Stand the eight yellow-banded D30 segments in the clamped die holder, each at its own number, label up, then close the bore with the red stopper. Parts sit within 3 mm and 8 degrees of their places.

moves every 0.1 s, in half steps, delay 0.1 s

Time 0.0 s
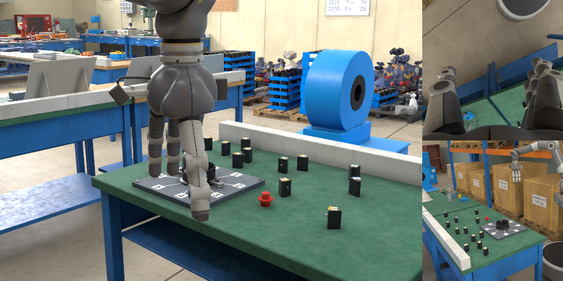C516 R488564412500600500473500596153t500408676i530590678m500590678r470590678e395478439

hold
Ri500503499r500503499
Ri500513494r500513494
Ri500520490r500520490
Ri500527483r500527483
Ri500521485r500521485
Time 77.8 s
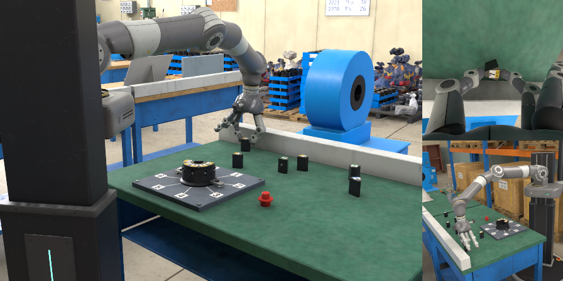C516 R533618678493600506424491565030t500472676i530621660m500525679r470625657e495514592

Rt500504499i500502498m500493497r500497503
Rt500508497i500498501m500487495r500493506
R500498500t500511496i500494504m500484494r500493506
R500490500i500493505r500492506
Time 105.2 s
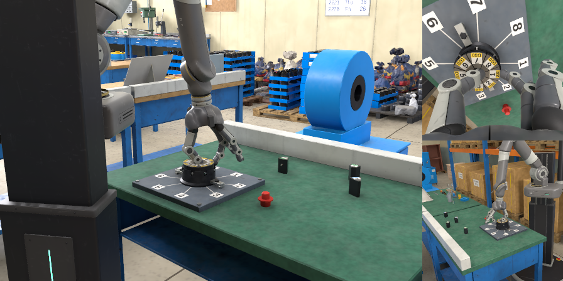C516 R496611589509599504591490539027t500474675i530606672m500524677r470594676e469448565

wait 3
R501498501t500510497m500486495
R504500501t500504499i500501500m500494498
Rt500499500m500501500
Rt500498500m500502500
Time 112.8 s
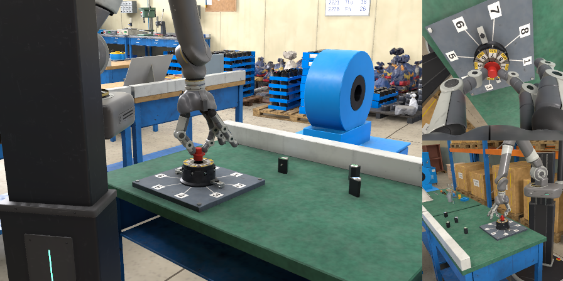C516 R489600586503600502590496543020t500478675i530595676m500521678r470608670e463441553

hold
hold
R501500499503500500500
R501500496509500503500
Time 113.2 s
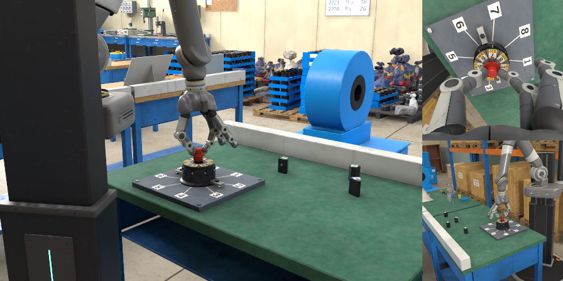C516 R489600586503600502590496543020t500478675i530595676m500521678r470608670e463441552

R501500493514500502500
R503500491516500501500
R501500493514500502500
R501502496514500502500
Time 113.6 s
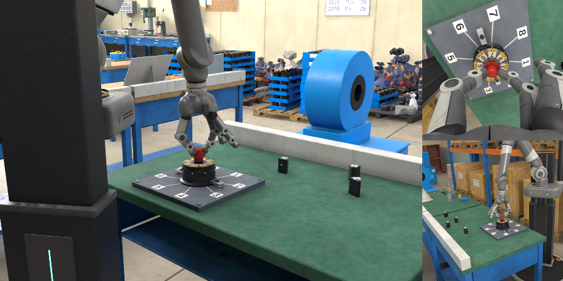C516 R490600585502599513590493543020t500478675i530595676m500521678r470608670e467441544

R503504494511500503500
R500506497507500501500
R500510500
R500510500
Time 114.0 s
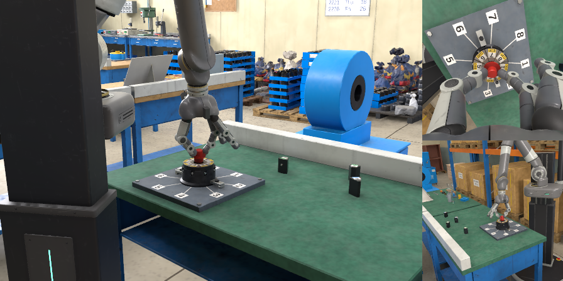C516 R490602584501598518590491542020t500478675i530595676m500521678r470608670e470442539

R501510501
R500510500
R500510500
R500510500
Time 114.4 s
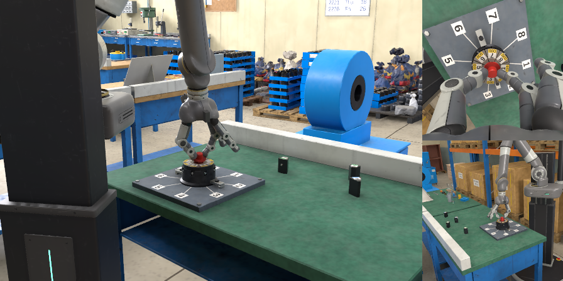C516 R490604584501598518590491542017t500479675i530595676m500519677r470608670e472444541

R500510500
R500510500
R500510500
R501512499m500490497
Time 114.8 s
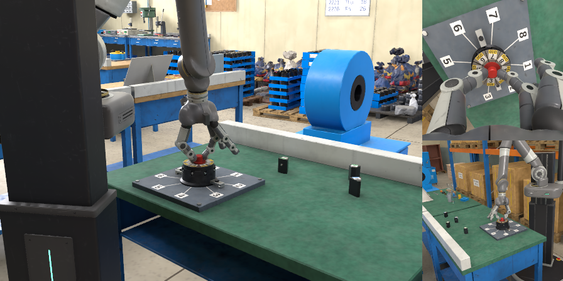C516 R490606585501598518590491542017t500479675i530595676m500519677r470608670e474445542

R503512497
R501500499
hold
hold
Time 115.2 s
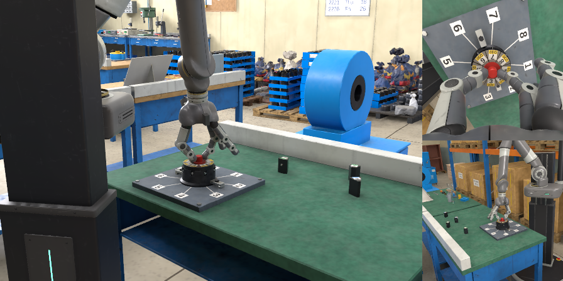C516 R490606585501598518590492542017t500479675i530595676m500519677r470608670e474445542

hold
hold
hold
R503500497t500504499m500494498
R503498497t500501500m500499500
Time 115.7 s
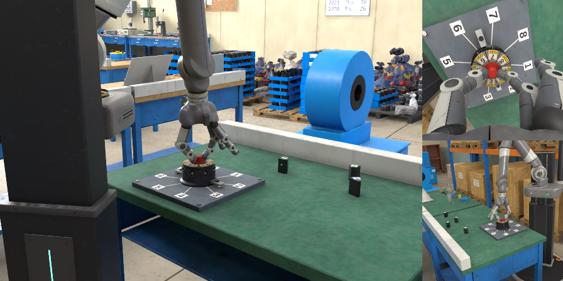C516 R490606585501598518590491542017t500479675i530595676m500519677r470608670e474445542

Rt500499500m500501500
Rt500498500m500502500
R500494500t500496500m500504500
R500482500t500500499m500499500
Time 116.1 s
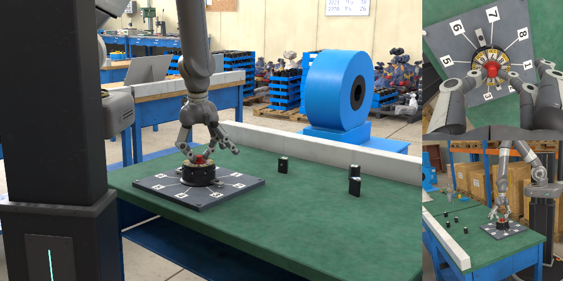C516 R490605584501598518590491542022t500476675i530595676m500521678r470608670e473444542

R500454500t500494500i500505497m500507500r500503498
R500426500t500490500i500516491m500510500r500508494
R499406499t500490501i500517491m500510500r500511492e408452460
R500398500i500516490m500506500r500510492e386452478
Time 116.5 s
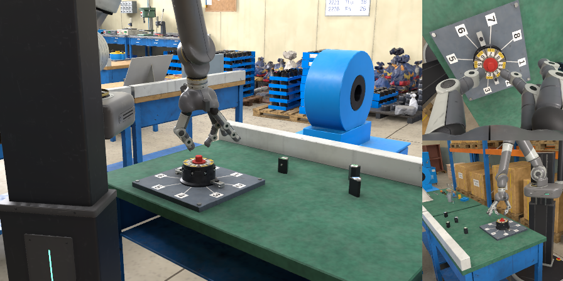C516 R490590584502598518590491542039t500468675i530608669m500530678r470613667e459436534

R500402503i500514490r500506495
R500414503i500512491r500505496
R500442500500500503500t500499500r500505496
R499470501i500504497
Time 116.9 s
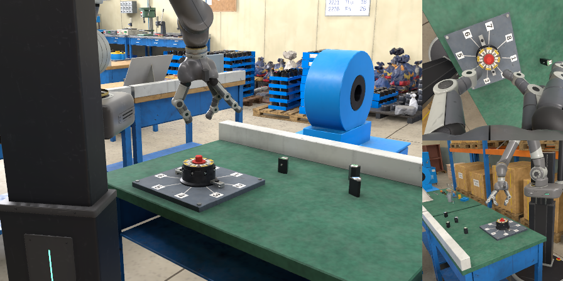C516 R490572584502598518590491542044t500466676i530623658m500533678r470619662e437430534

Rr500505495
R501496501r500504496
Ri500501499r500505496
R500500500i500502498r500505496
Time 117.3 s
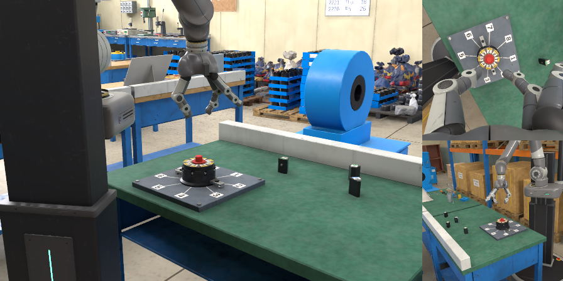C516 R490571585501598518590492542044t500465676i530623659m500533678r470621660e435429534

Rr500504496
Rr500501499
Rr500502498
hold
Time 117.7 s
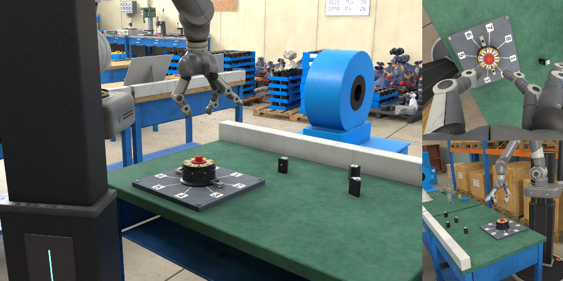C516 R490571585501598518590492542044t500465676i530623659m500533678r470622659e435429534

hold
hold
hold
hold
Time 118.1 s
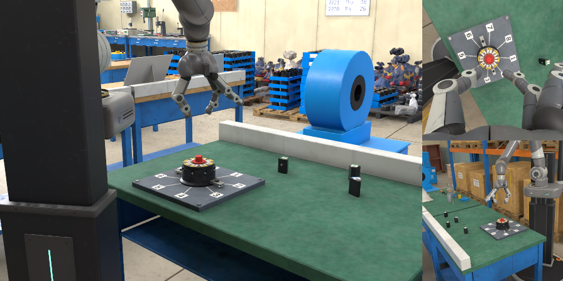C516 R490571585501598518590492542044t500465676i530623659m500533678r470623659e435429534

hold
hold
hold
hold
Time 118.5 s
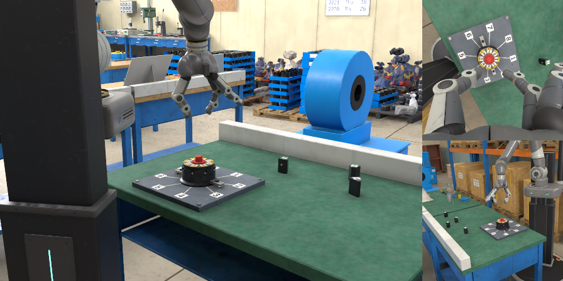C516 R490571585501598518590492542044t500465676i530623659m500533678r470623659e435429534

done
